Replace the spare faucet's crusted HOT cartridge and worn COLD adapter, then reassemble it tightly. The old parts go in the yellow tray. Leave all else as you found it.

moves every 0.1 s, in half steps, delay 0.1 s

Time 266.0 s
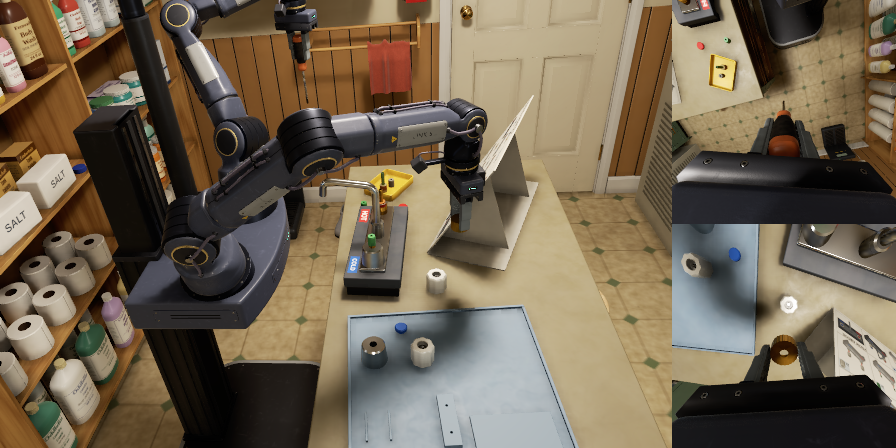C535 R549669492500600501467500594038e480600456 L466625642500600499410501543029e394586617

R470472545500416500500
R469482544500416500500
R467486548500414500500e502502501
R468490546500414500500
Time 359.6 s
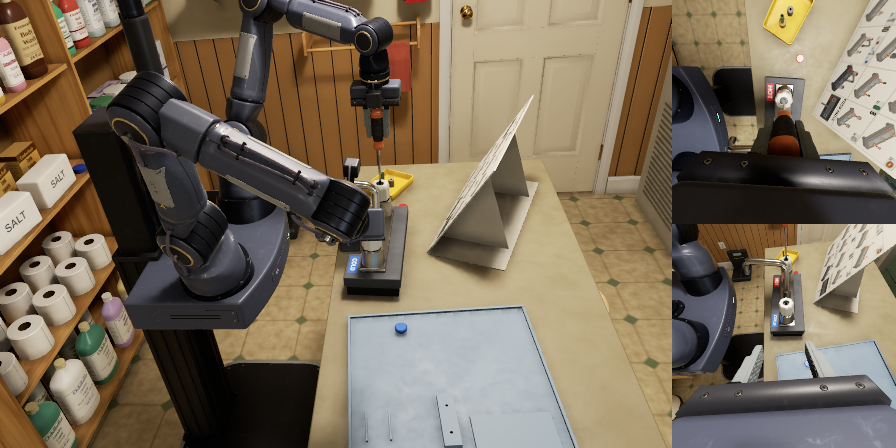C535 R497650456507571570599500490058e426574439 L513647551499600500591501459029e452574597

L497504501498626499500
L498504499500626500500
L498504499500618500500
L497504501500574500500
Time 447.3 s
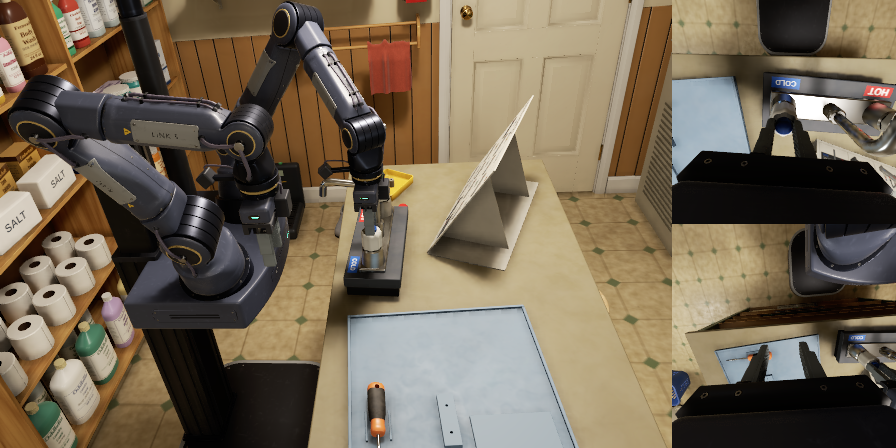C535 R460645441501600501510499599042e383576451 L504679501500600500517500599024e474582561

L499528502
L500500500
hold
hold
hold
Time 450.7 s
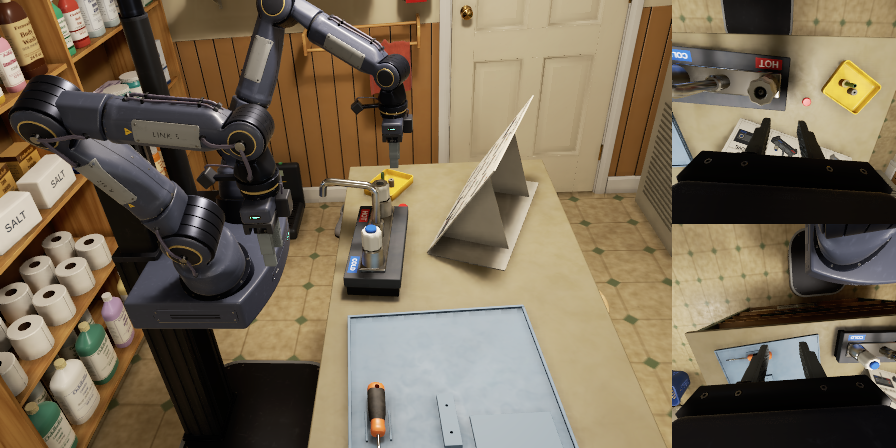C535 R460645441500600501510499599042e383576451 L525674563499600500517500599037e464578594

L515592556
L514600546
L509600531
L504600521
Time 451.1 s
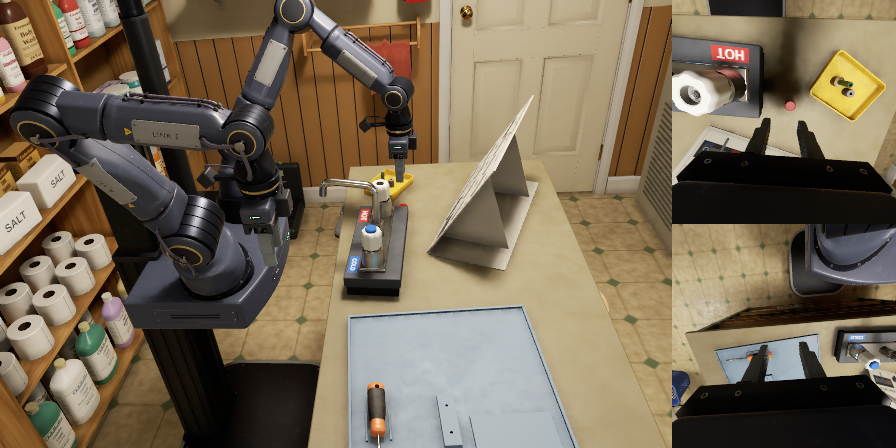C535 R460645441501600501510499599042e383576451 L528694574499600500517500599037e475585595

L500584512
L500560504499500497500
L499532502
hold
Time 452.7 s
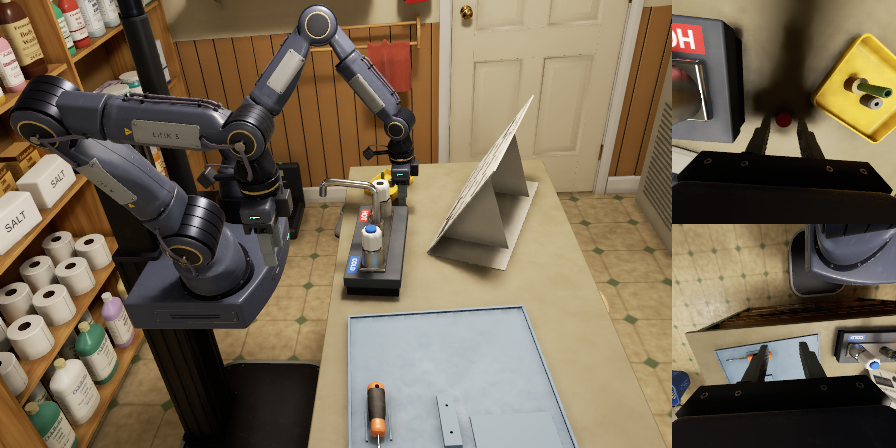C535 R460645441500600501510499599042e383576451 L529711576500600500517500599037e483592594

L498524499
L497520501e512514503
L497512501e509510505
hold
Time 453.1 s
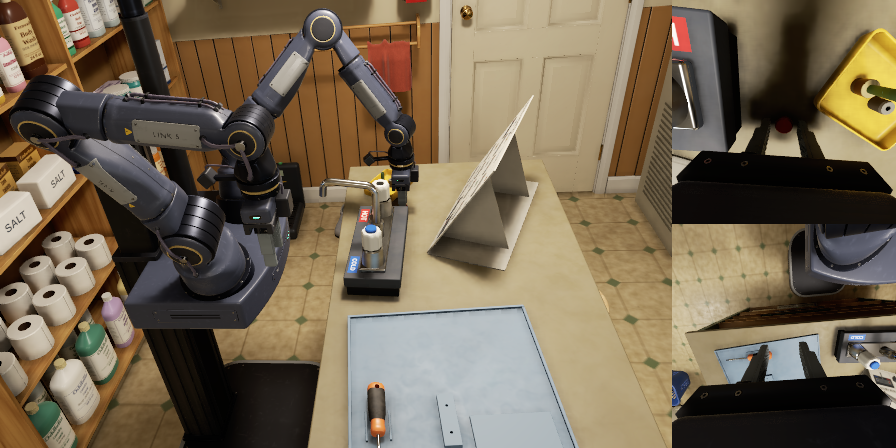C535 R460645441500600501510499599042e383576451 L529716576500600500517500599037e485594595

hold
hold
L499500502500500500462
hold
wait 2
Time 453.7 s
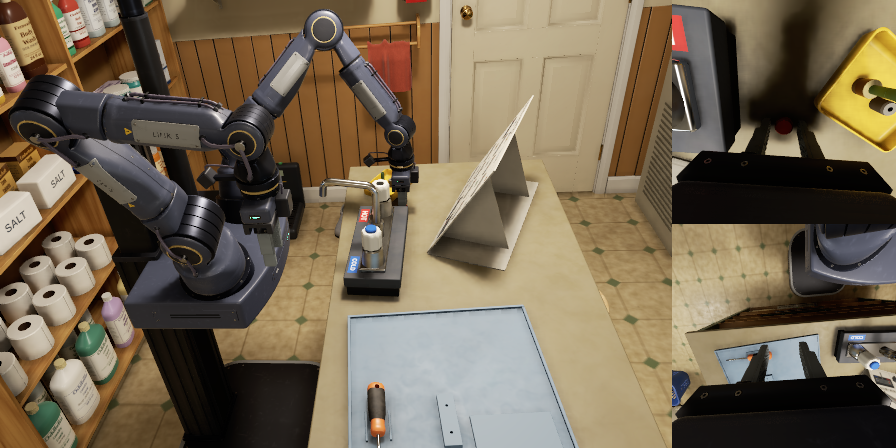C535 R460645441500600501510499599042e383576451 L529716576500600500517500599026e486594595

hold
hold
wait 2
L498474499
L497448498
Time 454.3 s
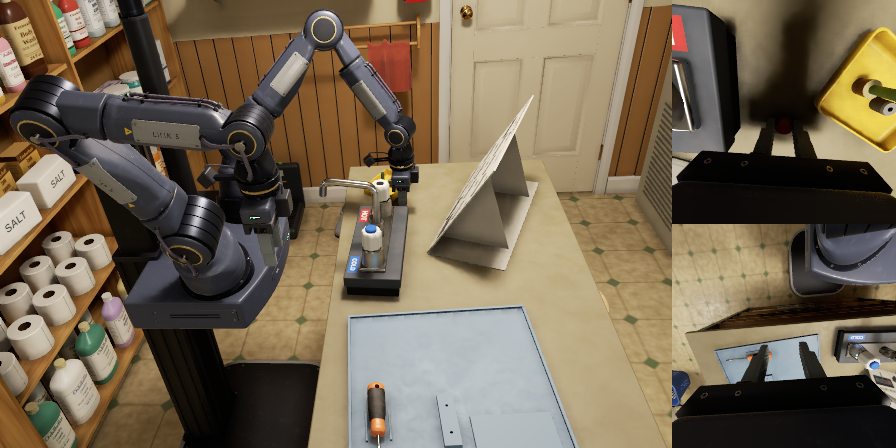C535 R460645441500600501510499599042e383576451 L529714576500600500517500599024e485593595

L496422495
L492406490
L487400483
L482402475
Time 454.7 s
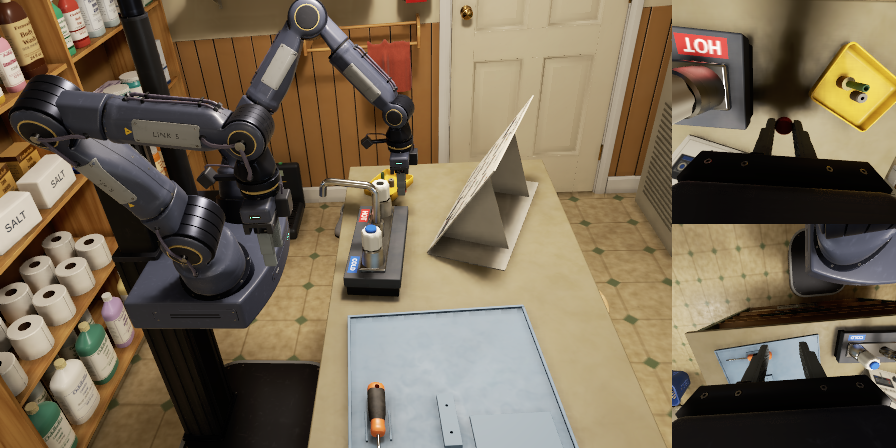C535 R460645441500600501510499599042e383576451 L528697574501600500517500599024e474584596

L475406464
L470414454
L461424441
L455440435
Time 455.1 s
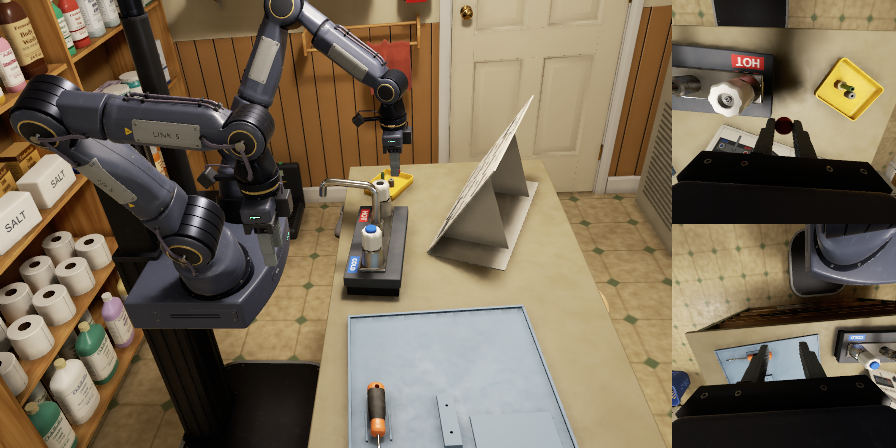C535 R460645441500600501510499599042e383576451 L522679565501600500517500599024e463577594

L454460430
L454480433
L468504453
L482518475
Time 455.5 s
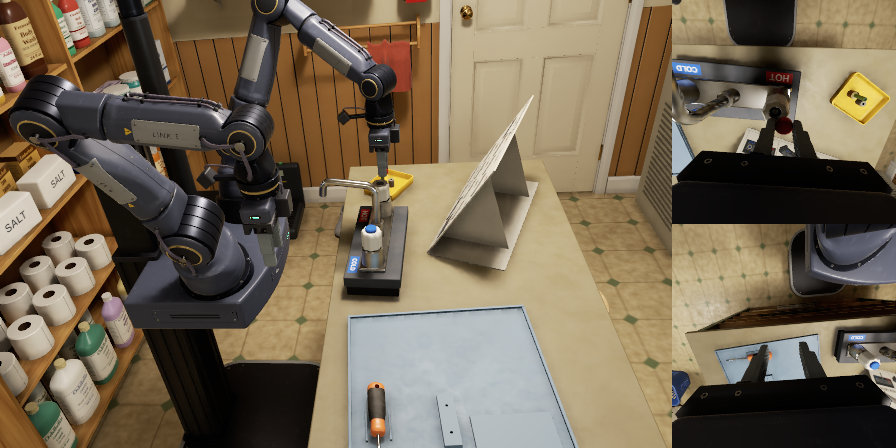C535 R460645441500600501510499599042e383576451 L514674552500600500517500599024e459575591

L494518491
hold
hold
hold
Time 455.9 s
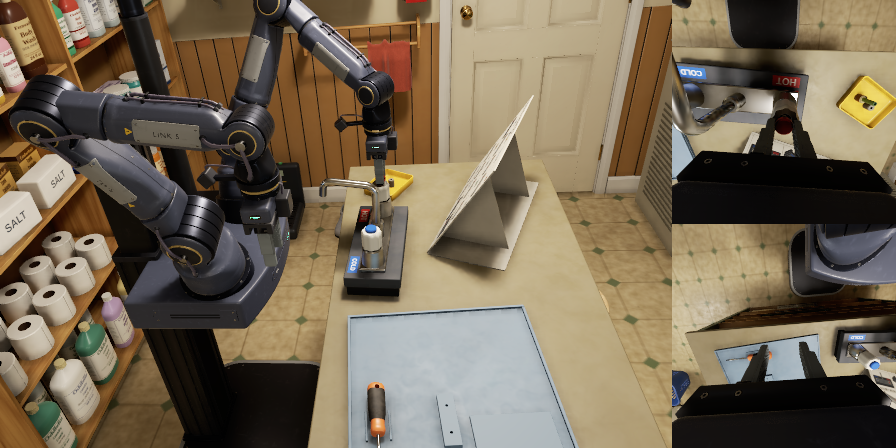C535 R460645441500600501510499599042e383576451 L513676550500600500517500599024e461575591

hold
hold
L498500503
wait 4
L497502501
L497504501
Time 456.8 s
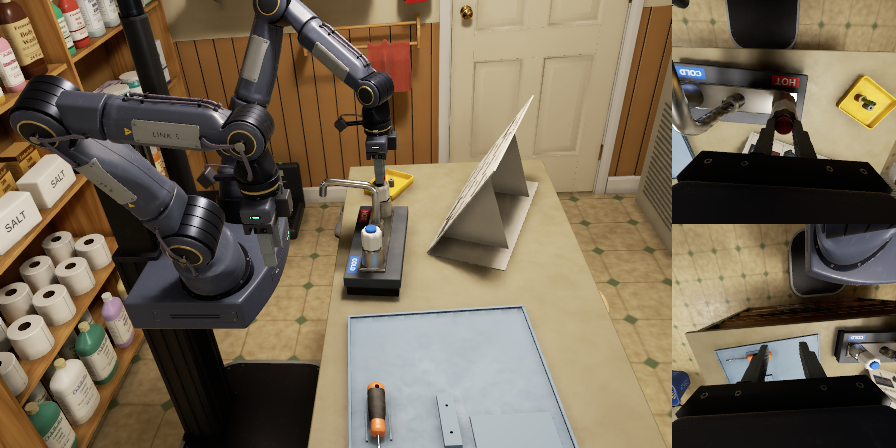C535 R460645441500600501510499599042e383576451 L513677551500600500517500599024e461575591

L497508501
L498510499
L499512502
L500512500
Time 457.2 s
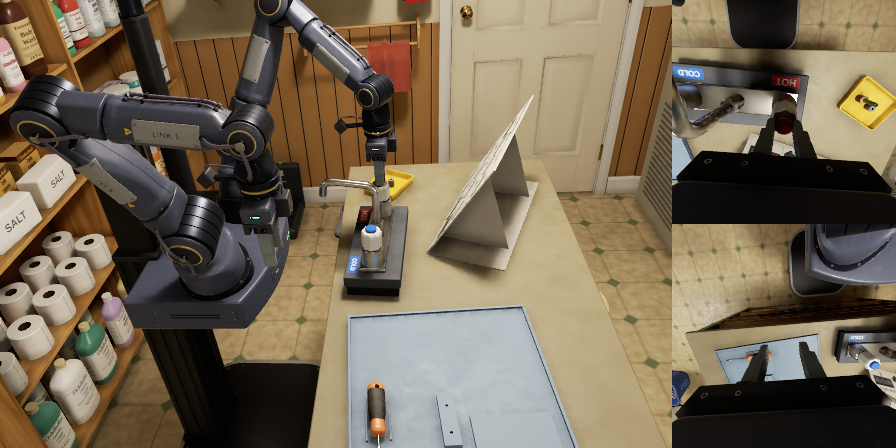C535 R460645441500600501510499599042e383576451 L513678551500600500517500599024e462576590

L500516500
L500514500
L500518500
L500522500
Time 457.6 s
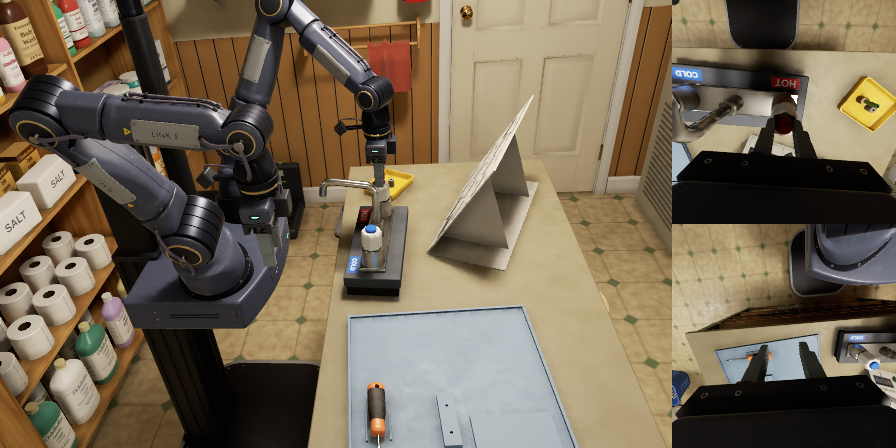C535 R460645441501600501510499599042e383576451 L513679551500600500517500599024e462576590

L500526500
L502500501
hold
hold
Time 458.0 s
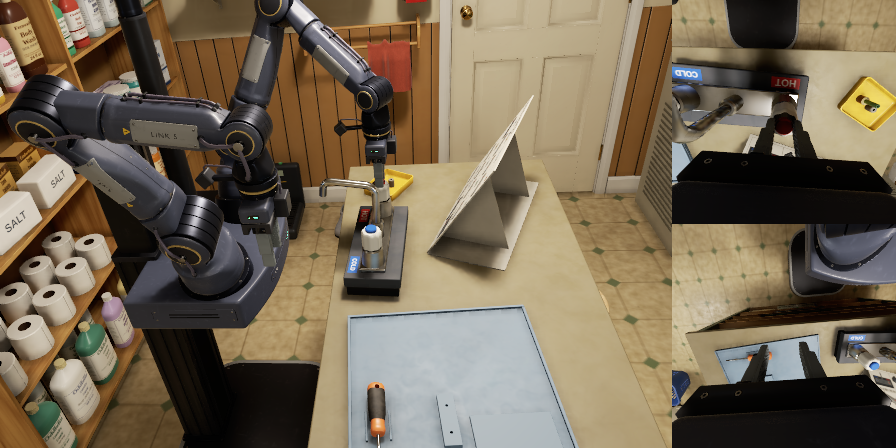C535 R460646441500600501510499599042e383576451 L513679551500600500517500599024e462576590

hold
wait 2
L499500502
hold
hold
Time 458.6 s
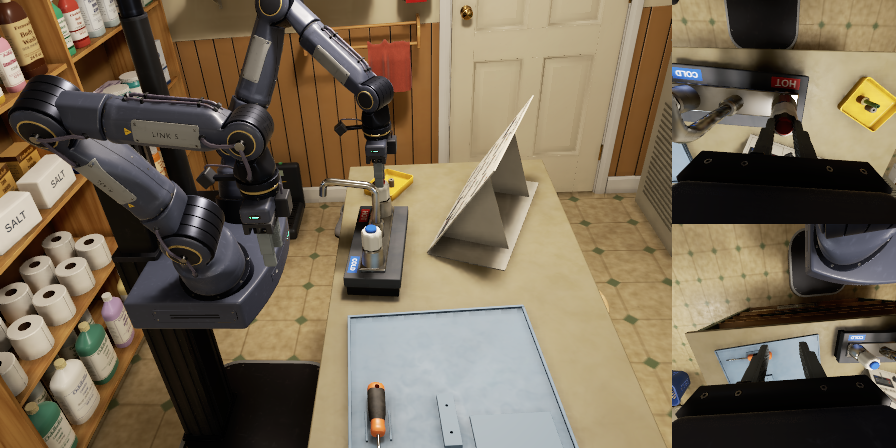C535 R460645441500600501510499599042e383576451 L513679551500600500517500599024e462576590

hold
hold
hold
hold
hold
L499500502500500500535
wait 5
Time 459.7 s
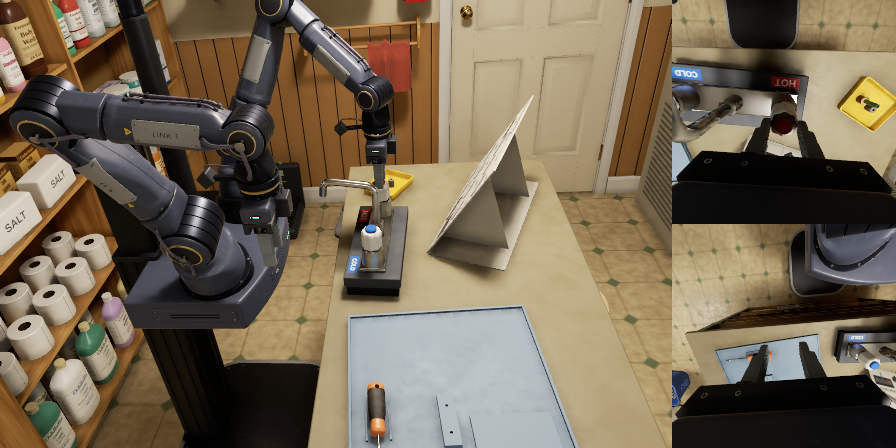C535 R460645441500600501510499599042e383576451 L513679551500600500517500599053e462576590

hold
hold
L497496501
L498476499
L498452499
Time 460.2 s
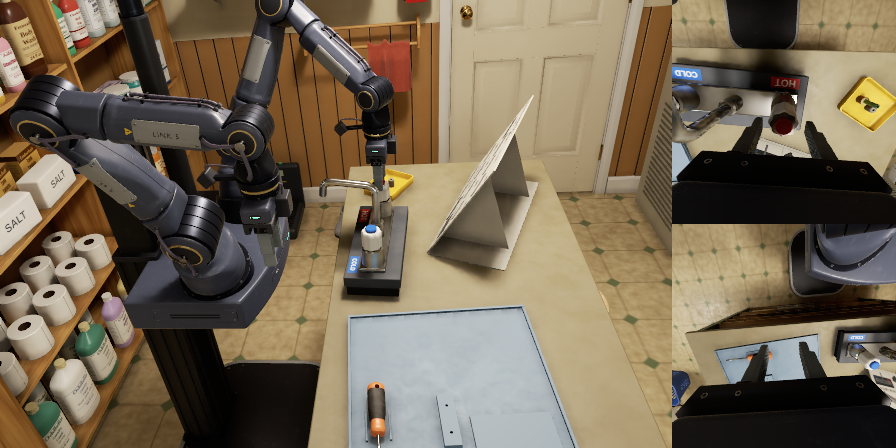C535 R460645441500600501510499599042e383576451 L513678551500600500517500599059e461575590

L491434511
L480430525500498500500
L463428545
L449432560500498500500
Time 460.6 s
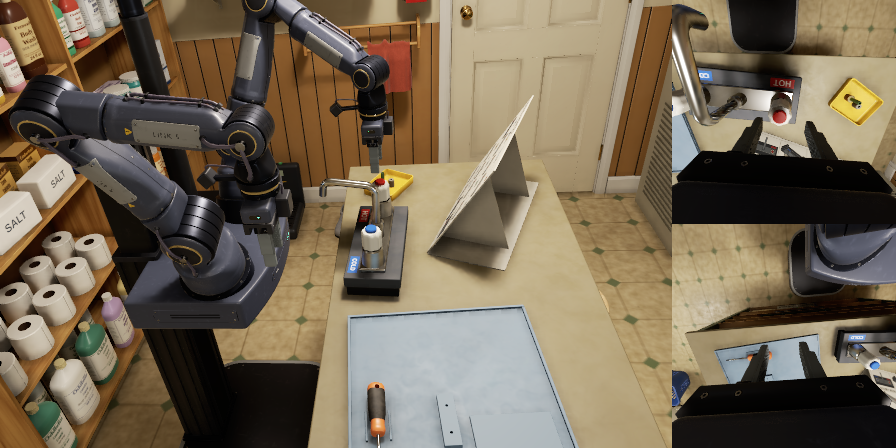C535 R460645441500600501510499599042e383576451 L509664555501600500516500599059e450572595

L440436571500496500500
L438444575
L436448578502496501500
L435452580
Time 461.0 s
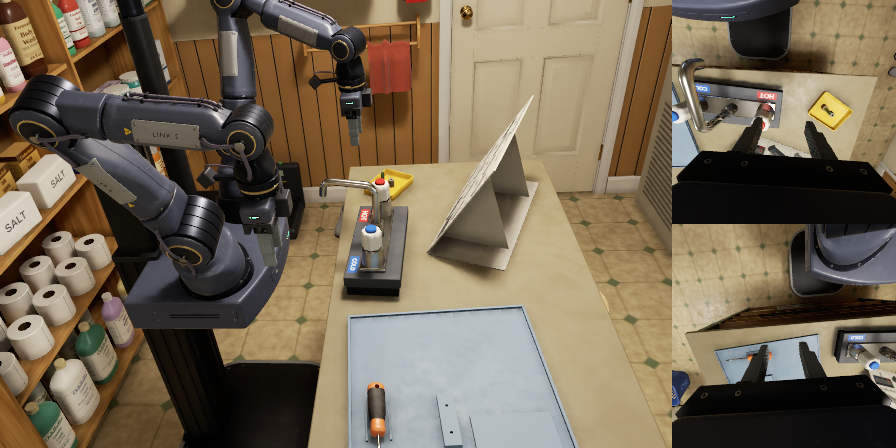C535 R460645441500600501510499599042e383576451 L497652570501600500514500599059e429571602

L434456582501496503500
L434462582
L433470583502496501500
L434478582502496501500
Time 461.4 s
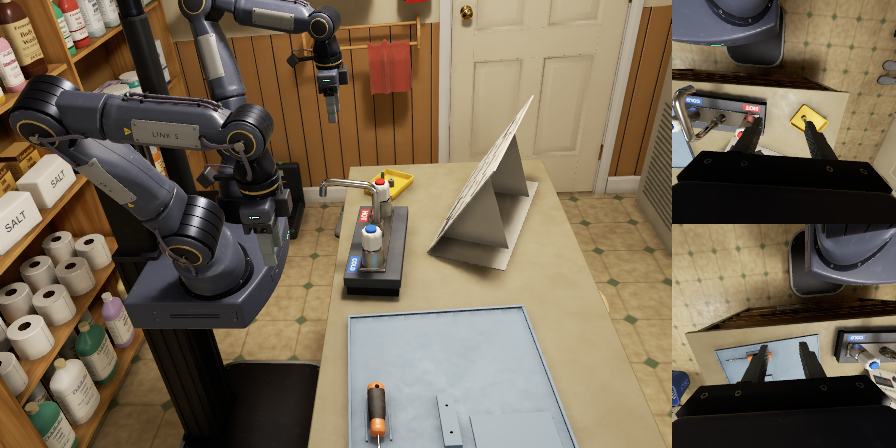C535 R460645441500600501510499599042e383576451 L484644586501600500511500599059e408574605

L450498563
L468514541
L487516518
hold
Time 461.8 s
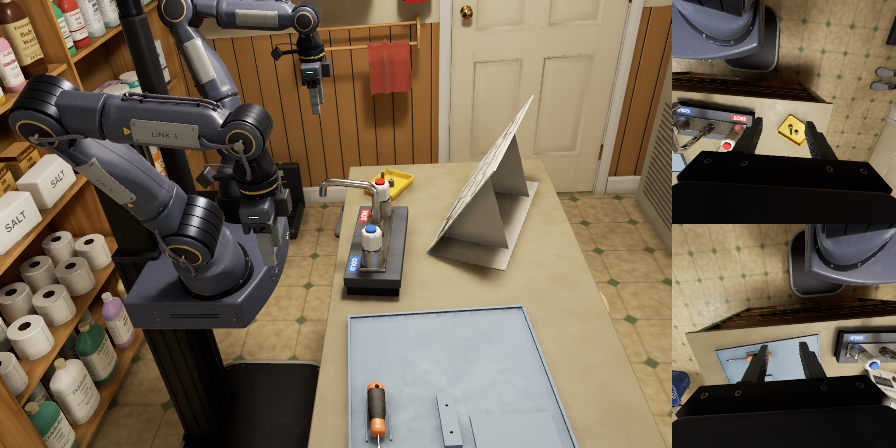C535 R460645441501600501510499599042e383576451 L476645596500600500510500599059e399577605

L499502502
hold
hold
hold
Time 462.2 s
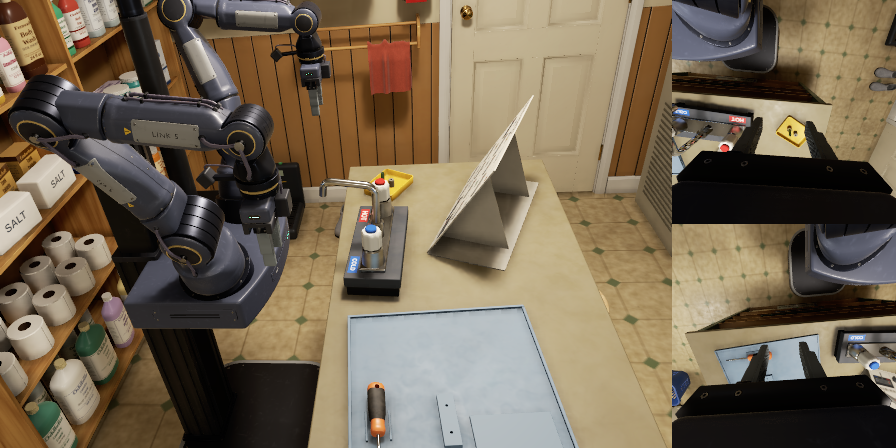C535 R460645441501600501510499599042e383576451 L476645596500600500510500599059e399577605

hold
hold
hold
hold
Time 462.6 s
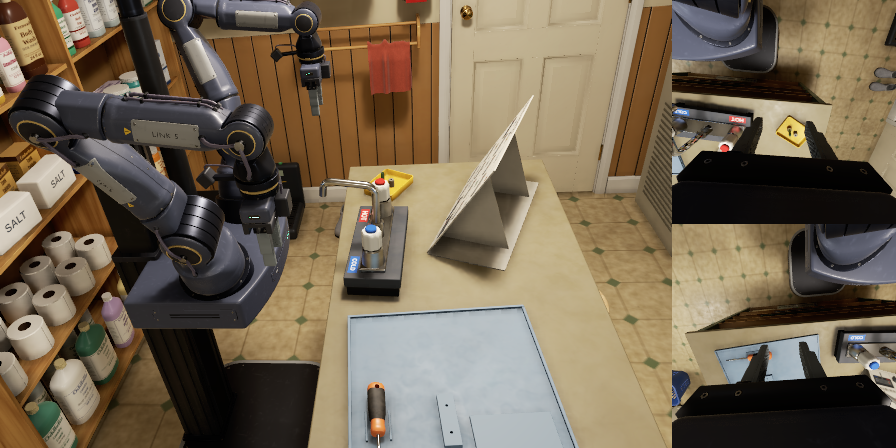C535 R460645441501600501510499599042e383576451 L476645596500600500510500599059e399577605

done
